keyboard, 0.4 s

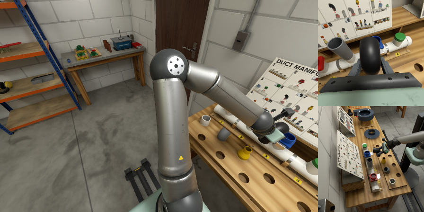R 502 483 336, 72 66 21, 28 -1 -96, 53. Base. Camera 646, 0 68 73, 100 0 0

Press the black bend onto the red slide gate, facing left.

> a9 r39 w58 q28 x10
